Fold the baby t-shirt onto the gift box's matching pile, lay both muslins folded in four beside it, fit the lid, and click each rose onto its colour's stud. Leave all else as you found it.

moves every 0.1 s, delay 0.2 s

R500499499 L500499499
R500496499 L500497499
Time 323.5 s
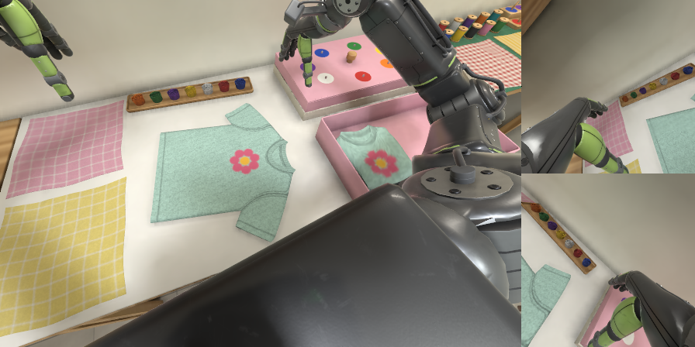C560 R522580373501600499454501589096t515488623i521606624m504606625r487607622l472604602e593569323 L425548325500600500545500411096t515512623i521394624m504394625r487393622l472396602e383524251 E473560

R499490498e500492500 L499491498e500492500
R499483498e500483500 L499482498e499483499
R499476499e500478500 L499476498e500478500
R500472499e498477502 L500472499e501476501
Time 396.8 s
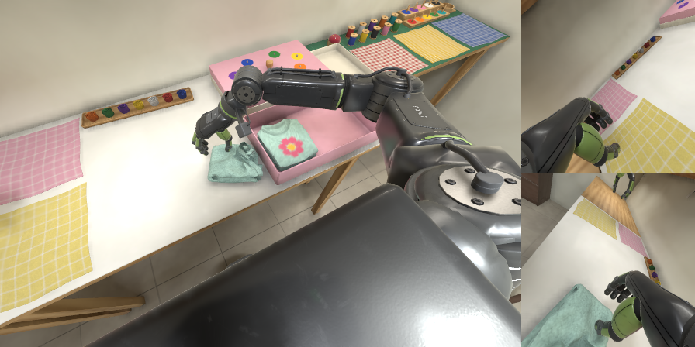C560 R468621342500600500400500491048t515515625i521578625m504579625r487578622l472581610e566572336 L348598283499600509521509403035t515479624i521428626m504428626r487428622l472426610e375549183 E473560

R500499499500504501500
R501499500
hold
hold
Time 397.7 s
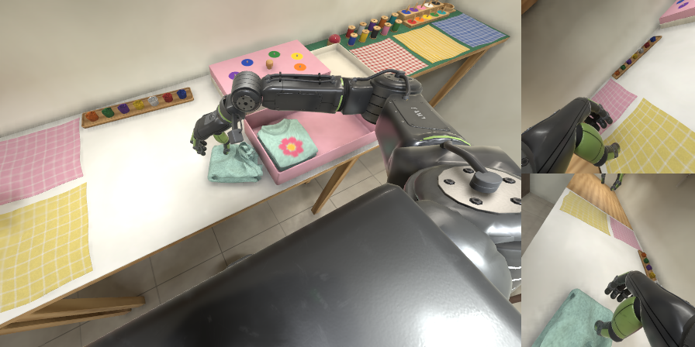C560 R466622341500600500400500502049t515515625i521579625m504579625r487579622l472582610e566573336 L348598283499600509521509403035t515479624i521428626m504428626r487428622l472426610e375549183 E473560

R501510499t500502500
R501510499t500501500
R501511498i500499500l500499500e498501500
R500511497e498502500
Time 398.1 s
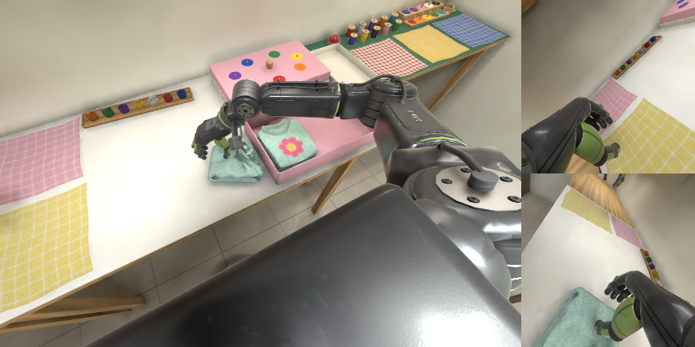C560 R466627340500600500400500502048t515516625i521579625m504578625r487579622l472581610e565576335 L348598283499600509521509403035t515479624i521428626m504428626r487428622l472426610e375549183 E473560

R500510498500501500500m500499500
R501509498
R501506499
hold
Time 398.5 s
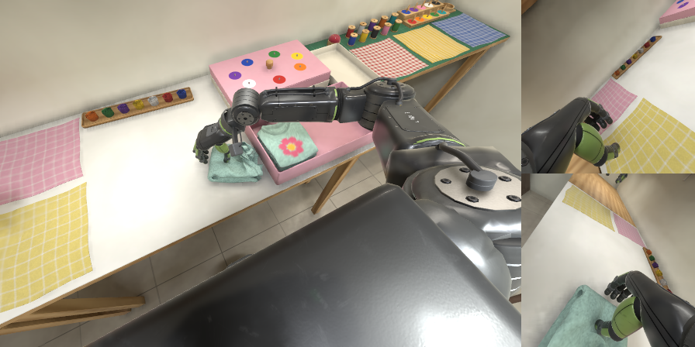C560 R466632340500600500400500502047t515516625i521578625m504578625r487579622l472580610e565577335 L348598283499600509521509403035t515479624i521428626m504428626r487428622l472426610e375549183 E473560

hold
hold
R501500500
R501502500t500500499
R501503499
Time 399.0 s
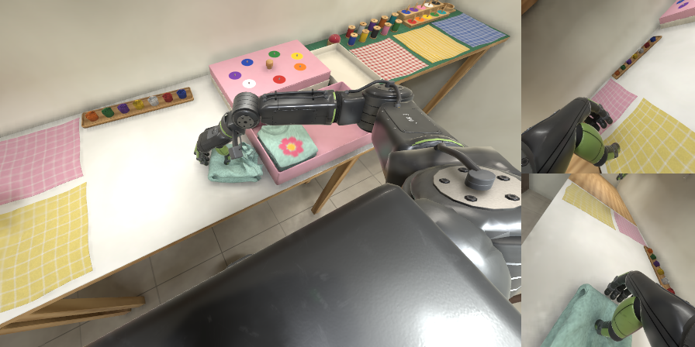C560 R466634339500600500400500503046t515516625i521578625m504577625r487579622l472580610e565578334 L348598283499600509521509403035t515479624i521428626m504428626r487428622l472426610e375549183 E473560

R501503499
R501503499t500501500
hold
R502502500
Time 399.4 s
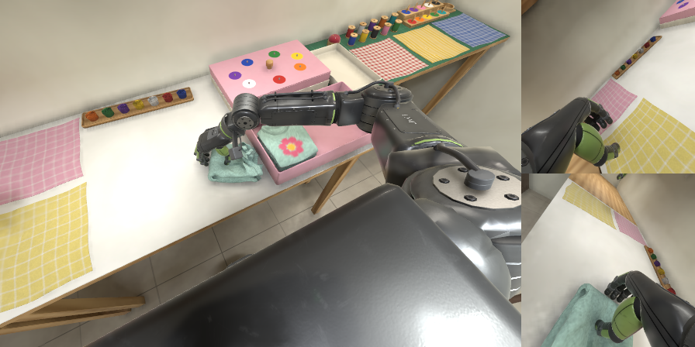C560 R465635340500600500400500503047t515516624i521578625m504577625r487579622l472580610e564578334 L348598283499600509521509403035t515479624i521428626m504428626r487428622l472426610e375549183 E473560

R502503500
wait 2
Rt501502501
hold
Rt500504500i500498500m500499500r500493500l500494500
Rt501514498i500493499m500496499l500493500
Rt500506500i500498500m500498500
Rt501513498i500494499m500496499r500497500l500497500
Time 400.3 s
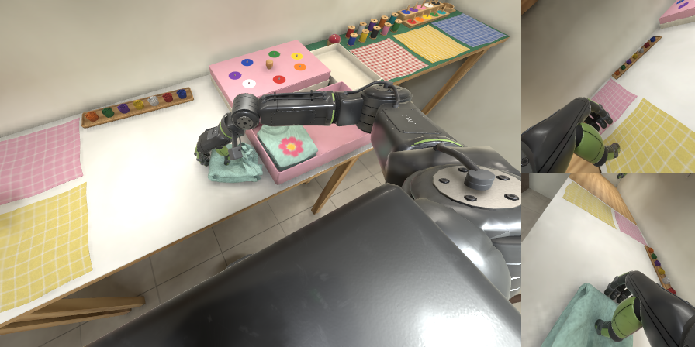C560 R465635340501600500400501503046t515516624i521577625m504577625r487577622l472579610e564578335 L348598283499600509521509403035t515479624i521428626m504428626r487428622l472426610e375549183 E473560

Rt502519496i500490499m500494499r500497500l500497500
Rt502519495m500493498r500497500
R501503500t502520494i499489498m501492499r500496500l500496500
Rt500508498i500494499r500495500l500495500
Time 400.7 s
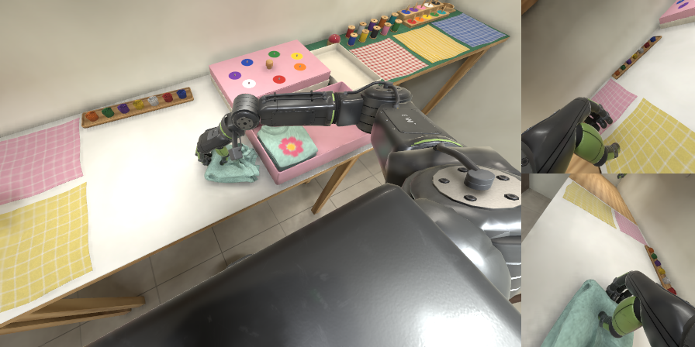C560 R465635340501600500400501503020t516533622i521567624m504570624r487570622l472572610e564578334 L348598283499600509521509403035t515479624i521428626m504428626r487428622l472426610e375549183 E473560

R501502499t500500501i500497500r500495500l500495500
Rt499496502i500498500m500499501r500495500l500495500
Rt499495502i500499500
R502503500t499494502r500497499l501497500
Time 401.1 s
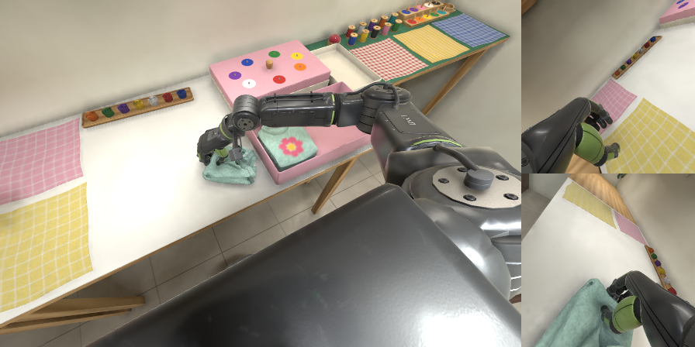C560 R465636340500600500400500503010t516539621i521564624m505564624r487564622l472565610e564579334 L348598283499600509521509403035t515479624i521428626m504428626r487428622l472426610e375549183 E473560

Rt499494502i500500501
R503504500t499493502r500498500
Ri500501500r500499500l500501500
Rt499491503i500502500m500502501r500503500l500504500
Rt499489503i500504500m500504501r500507500l500507500
Rt499488503m500504501r500508500l500507500
Rt499487503r500505500
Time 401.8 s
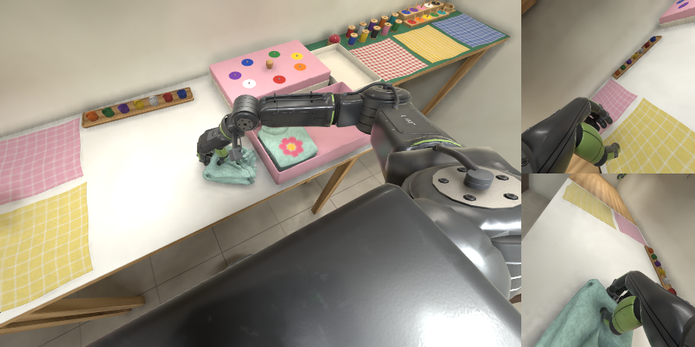C560 R465635340500600500400500503013t516537622i521565625m504565625r487562622l473564610e564579334 L348598283499600509521509403035t515479624i521428626m504428626r487428622l472426610e375549183 E473560

Rt499486503i500501500
R504504499t499486502
R504504499t499486502
Rt500494501i500498500m500498499r500498500l500498500
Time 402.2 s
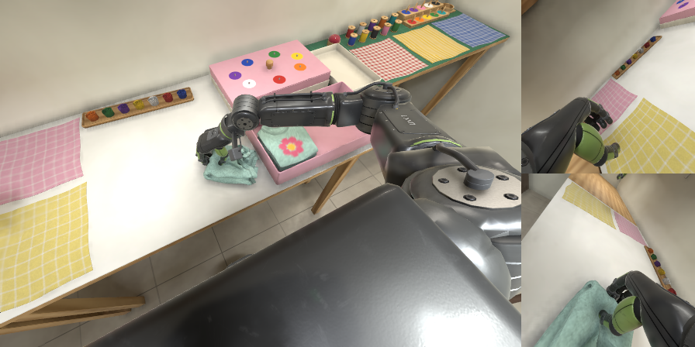C560 R465635340500600500400500503022t515532623i521568625m504568626r487569622l473571610e564579334 L348598283499600509521509403035t515479624i521428626m504428626r487428622l472426610e375549183 E473560

R503504500t501503500r500494500l500494500
Rt501513497i500493498m500496498
Rt502521494i500490497m500494498
Rt503530488i499485495m500492497r500498500
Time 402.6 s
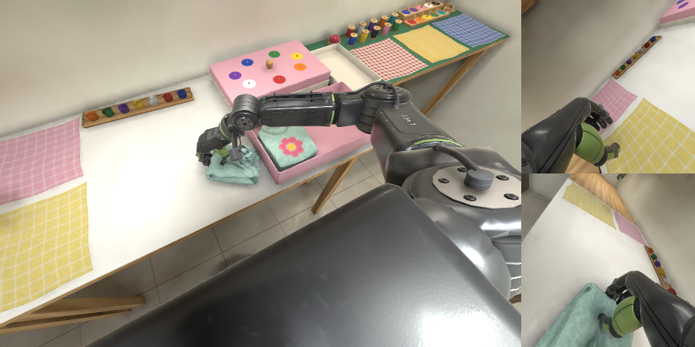C560 R465635340500600500400500503025t515527624i521567625m504567625r487567622l473568610e564579334 L348598283499600509521509403035t515479624i521428626m504428626r487428622l472426610e375549183 E473560

Rt504526488i499486495m500492498r500498500l500498500
Rt504524488i499485495m500493498r500497500
Ri500484495m500493498r500497500l500497500
R502503500t503521489i500485495m500493498r500497500l500497500
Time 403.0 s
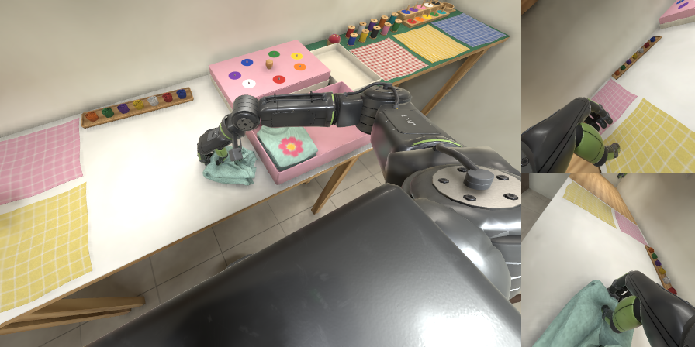C560 R465636340500600500400500503004t515542620i520562623m504561623r487563622l473565610e564579334 L348598283499600509521509403035t515479624i521428626m504428626r487428622l472426610e375549183 E473560

Rt503517493i500487496m500494499r500497500l500497500
Rt502512496i500490498m500496500r500497500l500497500
Rt501506499i500493499m500497500
Rt501510497i500490498m500496499r500497500l500498500
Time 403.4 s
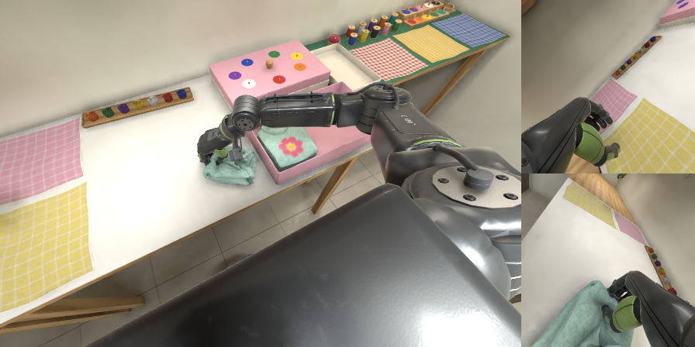C560 R465636340500600500400500503004t515542621i521562624m504560624r487559622l472561610e564579334 L348598283499600509521509403035t515479624i521428626m504428626r487428622l472426610e375549183 E473560

Rt501509497i500491498
Rt502519492i499486495m501493498l500498500
Rt504530484i499480492m501490496
Rt504530483i499479491r500498499
Rt504530483m500490495
Rt504530483m500489495l500499500
Ri497479491r501498500
Rt504530483i497478491
Rm501490496
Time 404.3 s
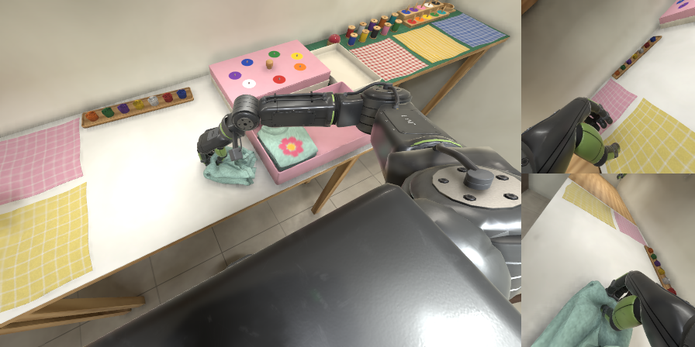C560 R465635340500600500400500503002t517543622i523561625m504558624r487556622l472557610e564579334 L348598283499600509521509403035t515479624i521428626m504428626r487428622l472426610e375549183 E473560

Rr500498500l500499499
Rt503530483m501490496
Rl500499500
Rt503531482m501490495
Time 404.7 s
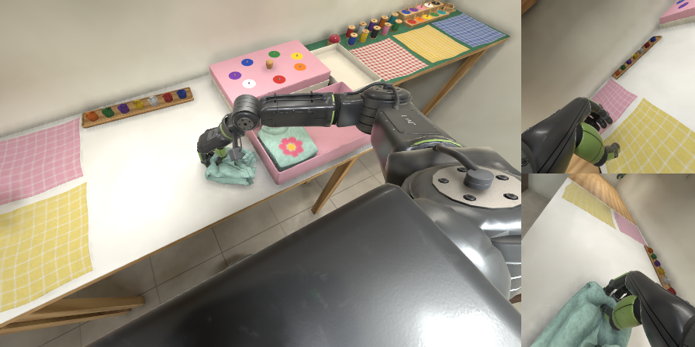C560 R465635340500600500400500503000t518543622i528560625m504557625r488554622l472555609e564579334 L348598283499600509521509403035t515479624i521428626m504428626r487428622l472426610e375549183 E473560

Rm501489495r500498499l500499500
R501499500500500500500
R502499499
R503499498r500499500
R504495498500500499500
R503489499
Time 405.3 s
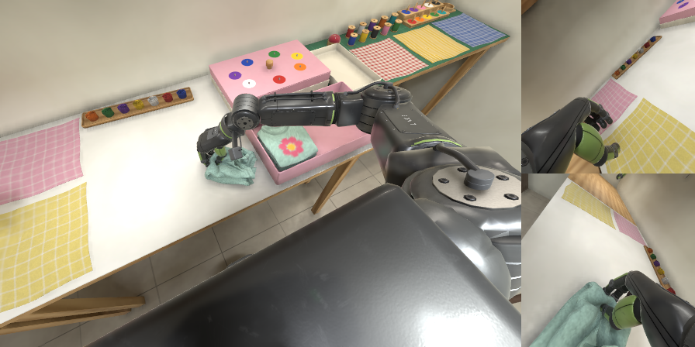C560 R465635340500600500400500503000t518543622i528560625m505556625r487553622l472554609e564578334 L348598283499600509521509403035t515479624i521428626m504428626r487428622l472426610e375549183 E473560

R503483499
R503480499
R503478500
R503478500t502530483
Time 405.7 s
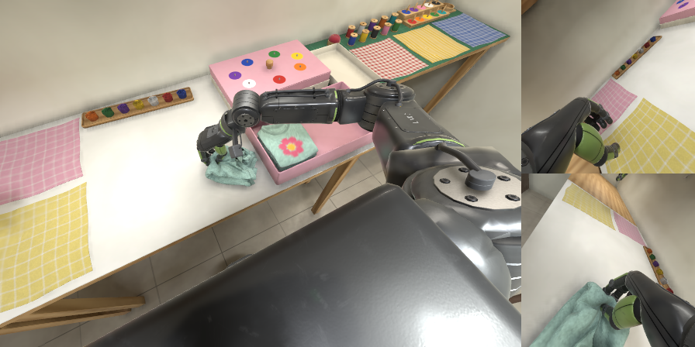C560 R466631339501600500400501503000t518544622i528560625m505556625r487553622l472554609e565577335 L348598283499600509521509403035t515479624i521428626m504428626r487428622l472426610e375549183 E473560

R503478500
R502478499499500500500
R502478500i491478491
R502478500500501500500t502530482r500499500l500499500
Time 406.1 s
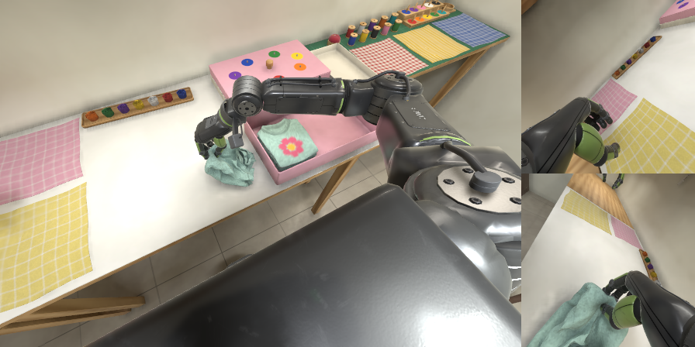C560 R467622339501600500400501503000t518544622i528560625m505556625r487552622l472554609e566573336 L348598283499600509521509403035t515479624i521428626m504428626r487428622l472426610e375549183 E473560

R503479500i496476490
R503478499500502500500i504474490
R502478499
R502478500500501500500
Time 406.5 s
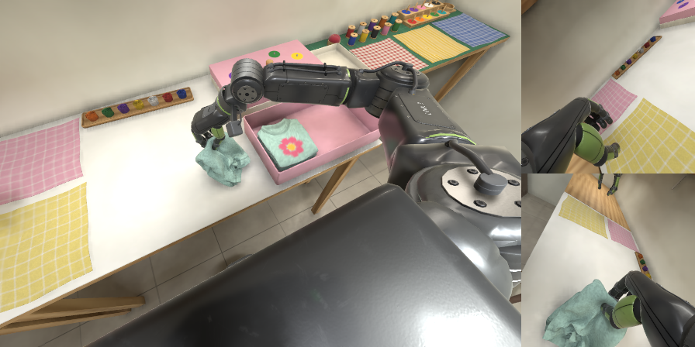C560 R468613339501600500400501504000t517545622i515562626m505555624r487552622l472554609e567569337 L348598283499600509521509403035t515479624i521428626m504428626r487428622l472426610e375549183 E473560

R502478500500501500500t503530482
R502478500500502500500e500488503
R503479500500502500500e500487503
R503479500500502500500
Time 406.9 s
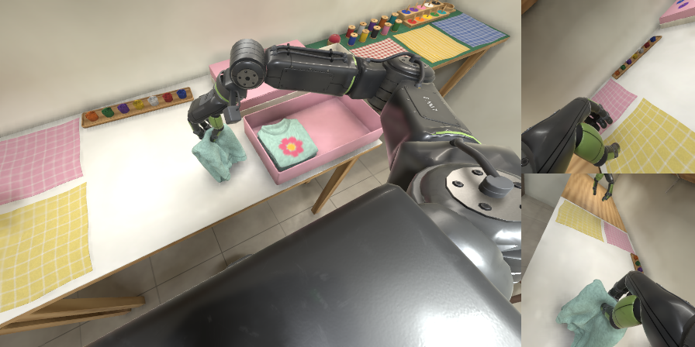C560 R468604339501600500400501506000t518545622i516562626m505554624r487552622l472553609e567566338 L348598283499600509521509403035t515479624i521428626m504428626r487428622l472426610e375549183 E473560

R503479501500505500500
R503479502500509500500
R504480504500511500500
R504480505500510500500
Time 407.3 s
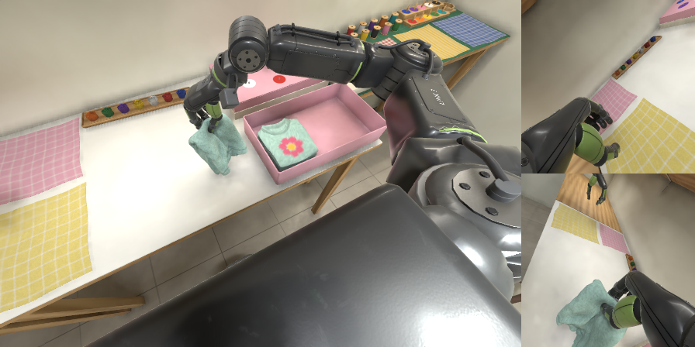C560 R469595339501600500401501510000t518545622i516562626m505554624r487552622l472553609e567561339 L348598283499600509521509403035t515479624i521428626m504428626r487428622l472426610e375549183 E473560

R504480506500510500500
R504481506500510500500
R504483505500509500500
R503485505500508500500
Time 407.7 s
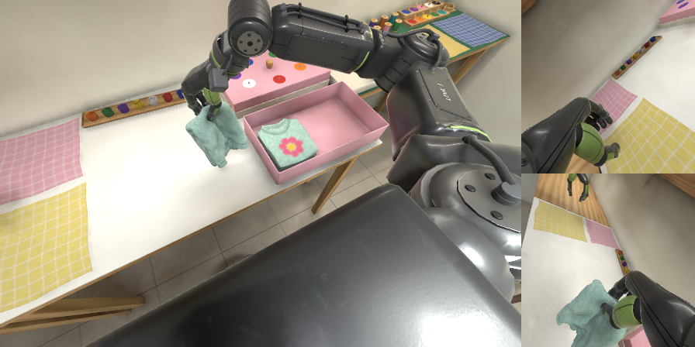C560 R470587341501600500403501526000t518545622i516562626m505555624r487552622l472553609e567557339 L348598283499600509521509403035t515479624i521428626m504428626r487428622l472426610e375549183 E473560

R503489504500506500500
R503493503500504500500
R502496501
hold
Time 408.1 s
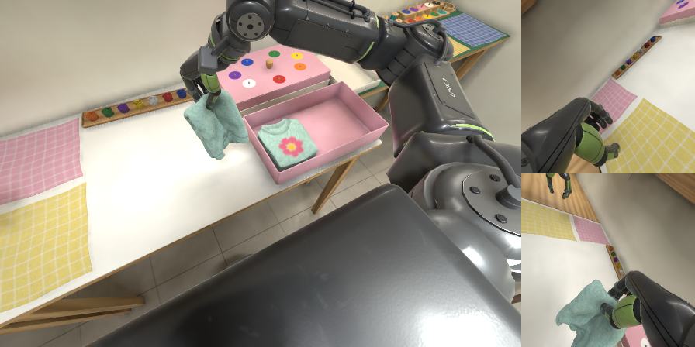C560 R471581343501600500407501537000t518545622i516562626m505555624r487552622l472553609e567554340 L348598283499600509521509403035t515479624i521428626m504428626r487428622l472426610e375549183 E473560

hold
hold
hold
hold
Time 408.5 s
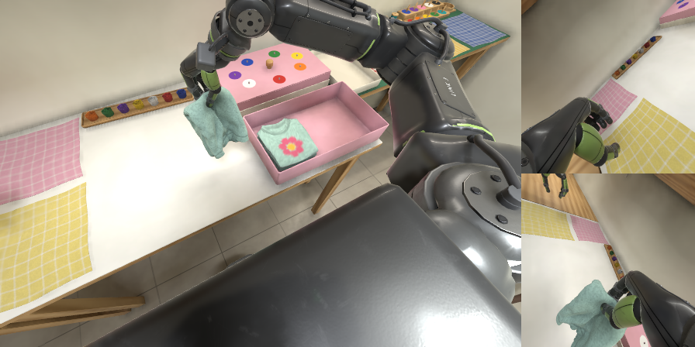C560 R471580344501600500408501538000t518545622i516562626m505555624r487552622l472553609e567553340 L348598283499600509521509403035t515479624i521428626m504428626r487428622l472426610e375549183 E473560

hold
hold
hold
hold
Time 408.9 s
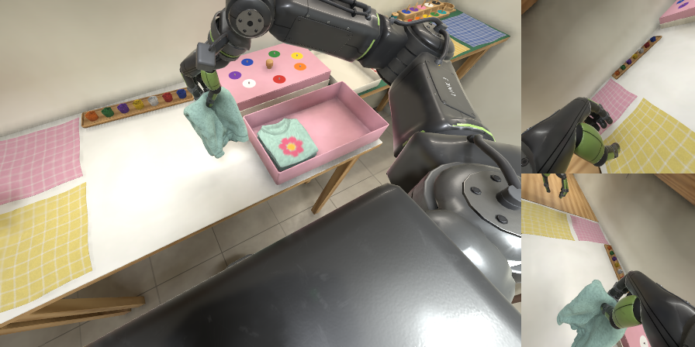C560 R471580344501600500408501538000t518545622i516562626m505555624r487552622l472553609e567553340 L348598283499600509521509403035t515479624i521428626m504428626r487428622l472426610e375549183 E473560

hold
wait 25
R504498501501501501500
R507497503502501501500
R510497505503500502500
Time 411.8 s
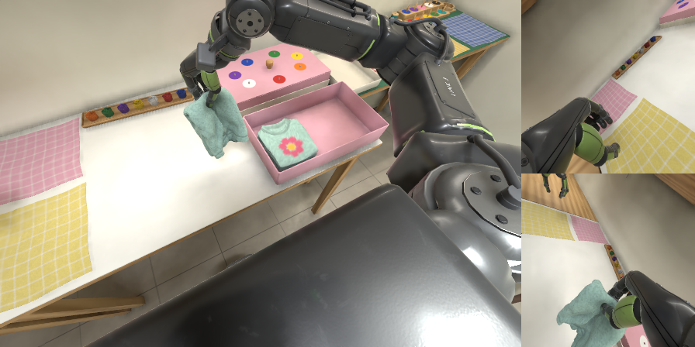C560 R471580344501600500408501538000t518545622i516562626m505555624r487552622l472553609e567553340 L348598283499600509521509403035t515479624i521428626m504428626r487428622l472426610e375549183 E473560

R512496507504500503500
R516496509505500504500
R518496511506500505500
R519497511506500504500
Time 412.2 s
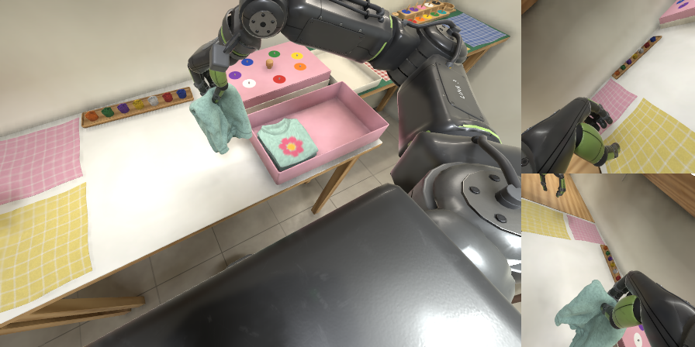C560 R475579347497600505408496539000t518545622i516562626m505555624r487552622l472553609e571553338 L348598283499600509521509403035t515479624i521428626m504428626r487428622l472426610e375549183 E473560

R518497510506500504500
R518497511506500505500
R518498511506499505500
R519498510506500504500m500490495
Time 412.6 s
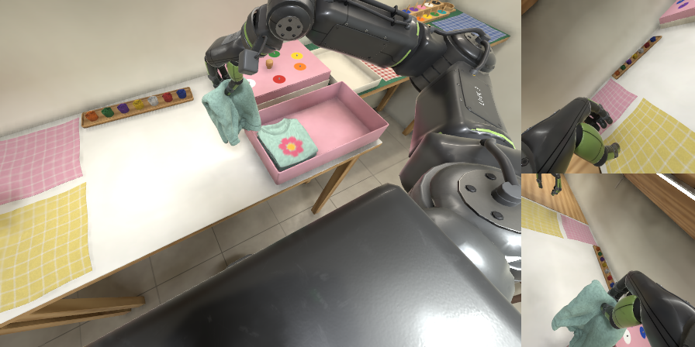C560 R482578352491599514408486538000t518545622i516562626m505555624r487552622l472553609e581554334 L348598283499600509521509403035t515479624i521428626m504428626r487428622l472426610e375549183 E473560

R519499509506500504500
R518499509506500505500
R519500509506500505500
R519500509506500505500
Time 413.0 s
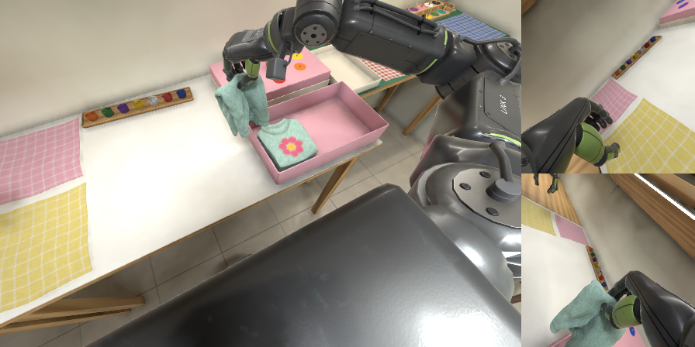C560 R489578357484596523409477535000t517545621i516562626m504554624r487551622l472553609e591555328 L348598283499600509521509403035t515479624i521428626m504428626r487428622l472426610e375549183 E473560

R519500508506499505500
R519501508507499505500
R519502508507500505500i504473489
R519504508507500505500
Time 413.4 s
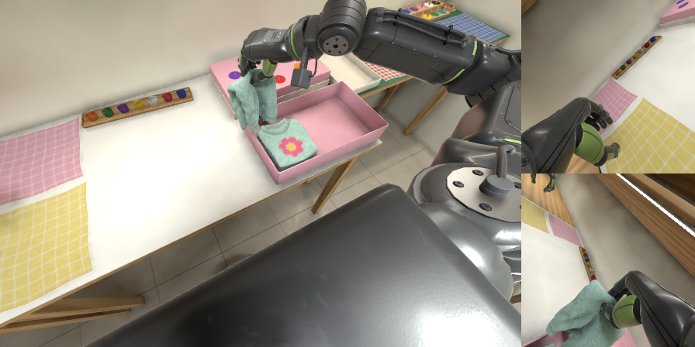C560 R497578361477592531411467532000t518545621i516562626m504554624r487551622l472553609e600554321 L348598283499600509521509403035t515479624i521428626m504428626r487428622l472426610e375549183 E473560

R519505507507499505500
R518506507506499505500
R518507508506500504500r500499500
R519508508507500504500
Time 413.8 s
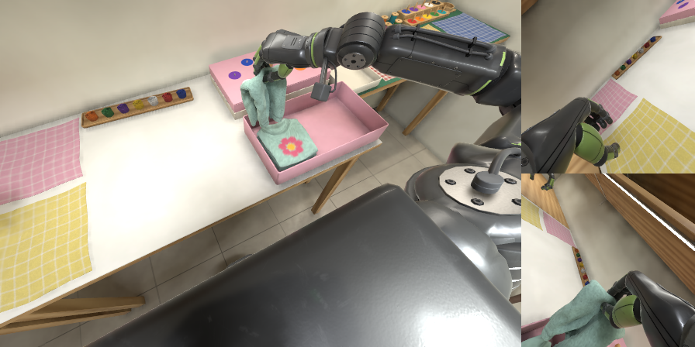C560 R504580365470586541414458527000t518546621i518563627m504554624r487551622l472553609e608552312 L348598283499600509521509403035t515479624i521428626m504428626r487428622l472426610e375549183 E473560

R518508507507499505500
R516508506506499505500t502529483
R513507506505500504500
R510505504503500502500
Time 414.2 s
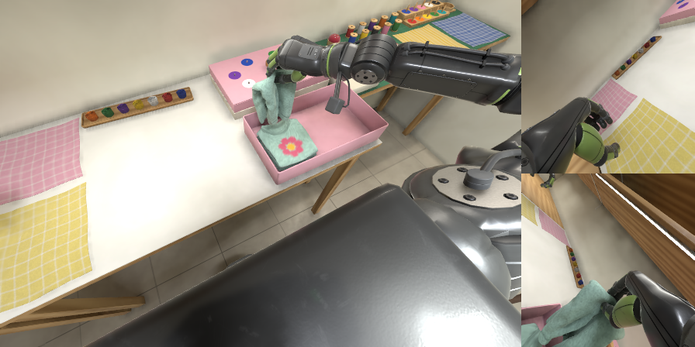C560 R511583369464580549417449522000t518546621i518563627m504554624r487551622l472553609e613549305 L348598283499600509521509403035t515479624i521428626m504428626r487428622l472426610e375549183 E473560

R507503503502500501500l500499500
R504501501501500501500t502529483
hold
hold
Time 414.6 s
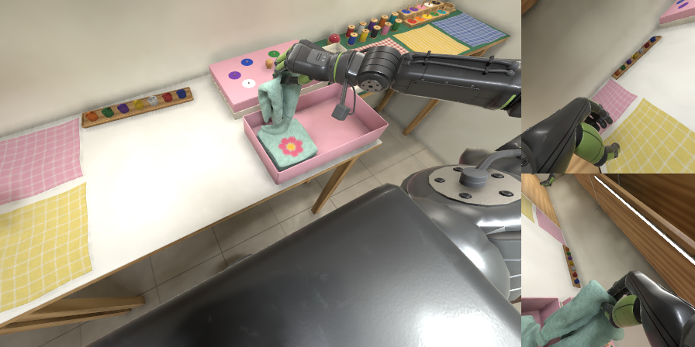C560 R515585371462576552418446519000t518546621i518563627m504554624r487551622l472553609e615547302 L348598283499600509521509403035t515479624i521428626m504428626r487428622l472426610e375549183 E473560

hold
hold
hold
R499499500
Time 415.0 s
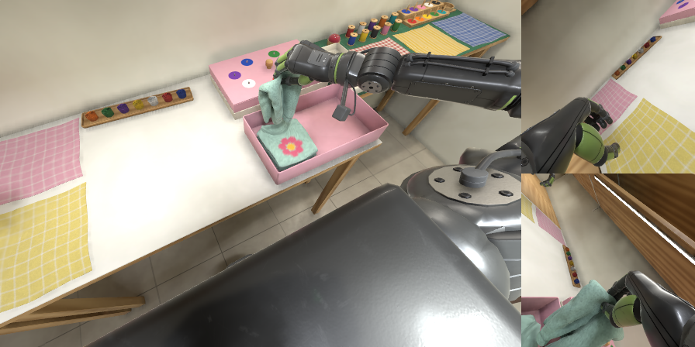C560 R515585371462576552418446520000t519547621i518563627m504554624r487551622l472552609e615547302 L348598283499600509521509403035t515479624i521428626m504428626r487428622l472426610e375549183 E473560

hold
hold
hold
hold
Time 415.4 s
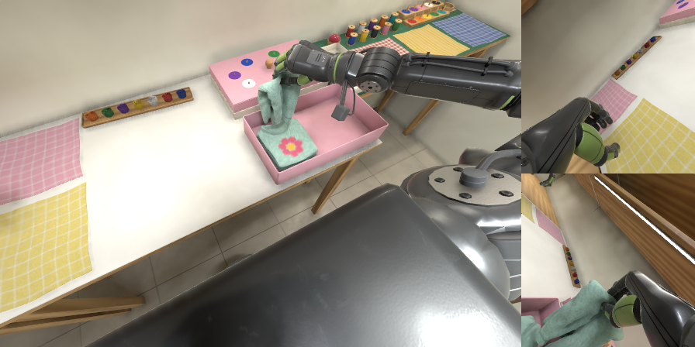C560 R514585371462576552418446520000t519547621i518563627m504554624r487551622l472552609e615547302 L348598283499600509521509403035t515479624i521428626m504428626r487428622l472426610e375549183 E473560

hold
hold
hold
hold
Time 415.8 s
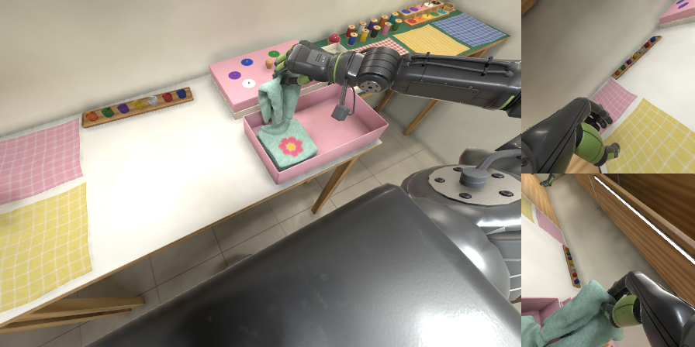C560 R514585371462576552418446520000t519547621i518563627m504554624r487551622l472552609e615547302 L348598283499600509521509403035t515479624i521428626m504428626r487428622l472426610e375549183 E473560

hold
hold
hold
hold
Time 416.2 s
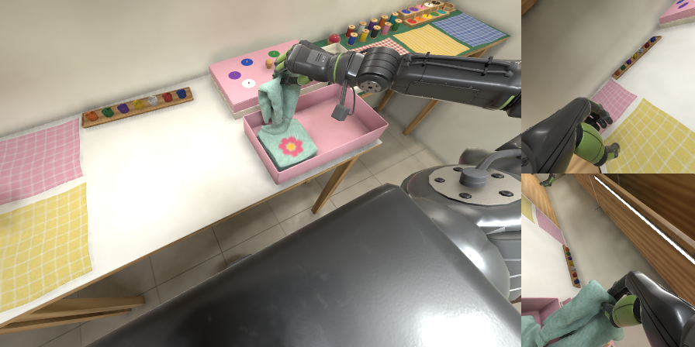C560 R514585371462576552418446520000t519547621i518563627m504554624r487551622l472552609e615547302 L348598283499600509521509403035t515479624i521428626m504428626r487428622l472426610e375549183 E473560

hold
hold
hold
hold
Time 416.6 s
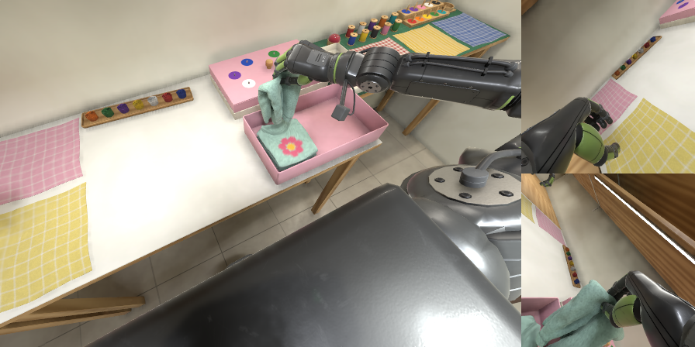C560 R514585371462576552418446520000t519547621i518563627m504554624r487551622l472552609e615547302 L348598283499600509521509403035t515479624i521428626m504428626r487428622l472426610e375549183 E473560

hold
hold
R500501500
R501504500
R501507500501500500500
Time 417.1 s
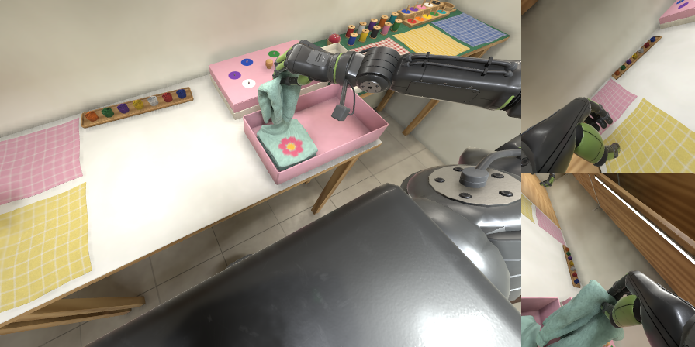C560 R514585371462576552418446520000t519547621i518563627m504554624r487551622l472552609e615547302 L348598283499600509521509403035t515479624i521428626m504428626r487428622l472426610e375549183 E473560

R501510500
R501512500500500500500
R501513499500500499500
R502513499
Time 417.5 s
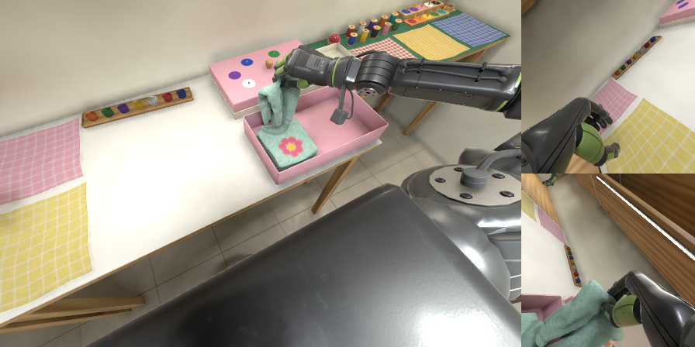C560 R514589371462576553418446519000t519547621i518563627m504554624r487551622l472552609e615548303 L348598283499600509521509403035t515479624i521428626m504428626r487428622l472426610e375549183 E473560

R502513498500501499500
R503511494e501500499 Le500499500
R504509490501501499500
R508510486
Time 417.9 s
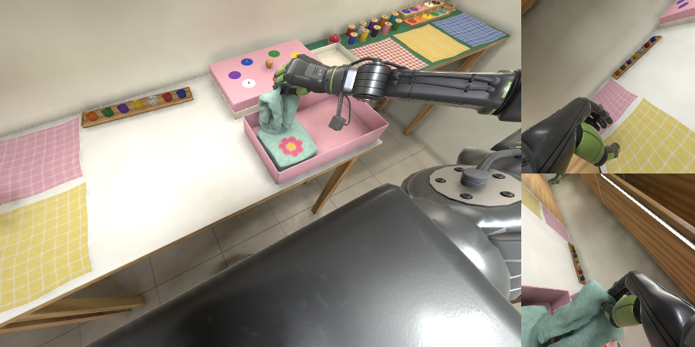C560 R515593371463577552417447519000t519547621i518563627m504554624r487551622l472552609e614549304 L348597283499600509521509403035t515479624i521428626m504428626r487428622l472426610e375549183 E473560

R509517481
R510510480500500500500
R510508481
R508508485499500500500
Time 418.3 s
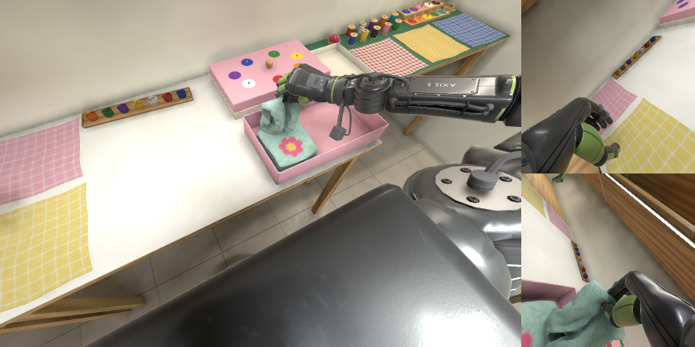C560 R517597368465576554417448520000t519547621i518563627m504554624r487551622l472552609e616548301 L348598283499600509521509403035t515479624i521428626m504428626r487428622l472426610e375548183 E473560

R507508488499501499500
R506508489499501498500
R506508488498500498500
R506508488498500499500
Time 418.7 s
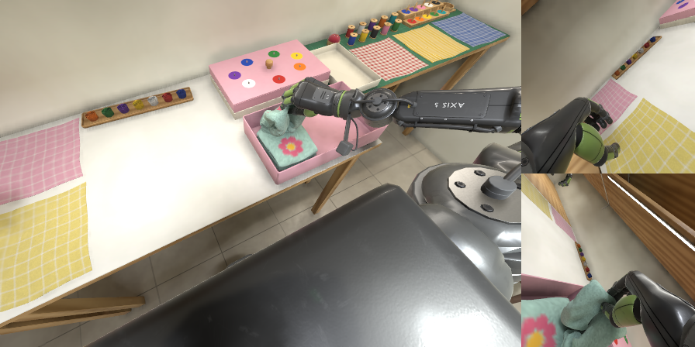C560 R520601361465577554417448521000t519547621i518563627m504554624r487551622l472552609e618547297 L348598283499600509521509403035t515479624i521428626m504428626r487428622l472426610e375548183 E473560

R507508489499500499500
R506509489499500499500
R506509489498501499500
R505510490497501498500
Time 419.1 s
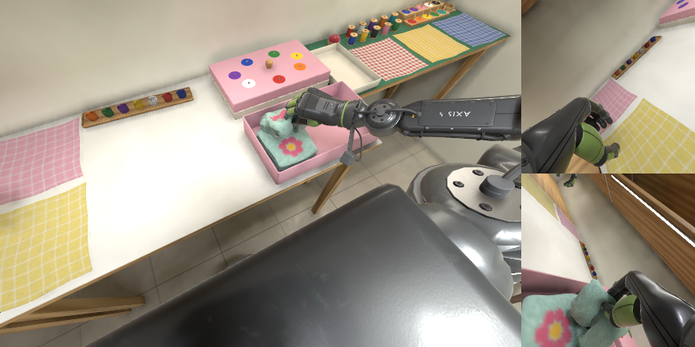C560 R523605356467579552416450522000t519547621i518563627m504554624r487551622l472552609e619546294 L348598283499600509521509403035t515479624i521428626m504428626r487428622l472426610e375548183 E473560

R505511490
R505511491498500498500
R505510491498500498500
R505511491497500498500
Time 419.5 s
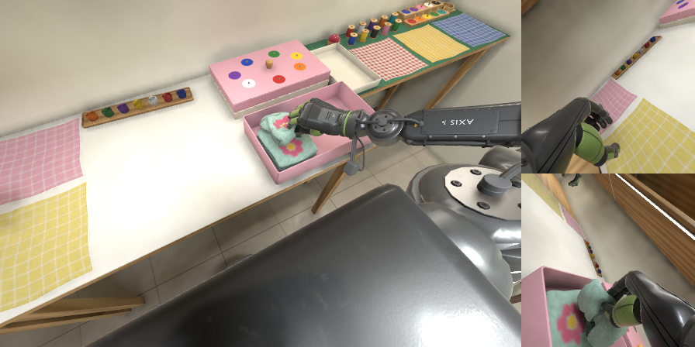C560 R525609352469581550415453524000t519546621i518563627m504554624r487551622l472552609e620546292 L348598283499600509521509403035t515479624i521428626m504428626r487428622l472426610e375548183 E473560

R505512492497501498500
R504513494497501498500
R503512495498500498500
R502510496498500498500
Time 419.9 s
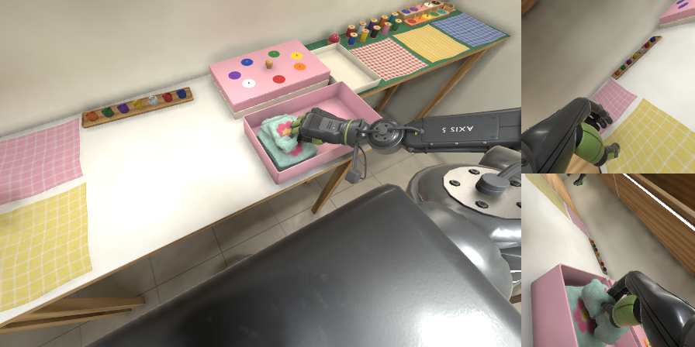C560 R527615348472584547414456526000t519546621i518563627m504554624r487551622l472552609e620545292 L348598283499600509521509403035t515479624i521428626m504428626r487428622l472426610e375548183 E473560

R502508497498501498500
R501506498
R501505498499500499500
hold
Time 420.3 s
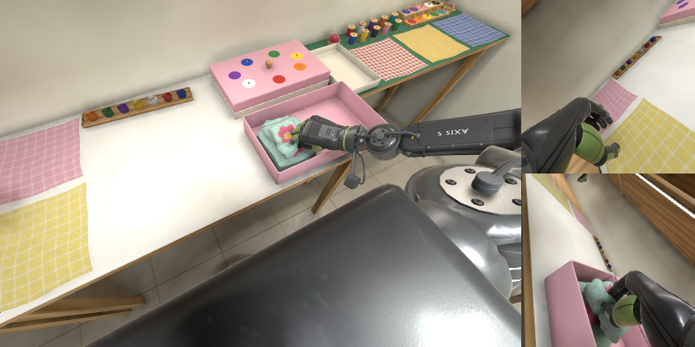C560 R528619346475586545413460528000t519546621i518563627m504554624r487551622l472552609e619546294 L348598283499600509521509403035t515479624i521428626m504428626r487428622l472426610e375548183 E473560

hold
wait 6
R500499500499500500500m501491496
R500499499t500520490i502478492m500494497r500502500l500502500
R501499498498500499500t498502499i502487496m500500499r500506500l500506500
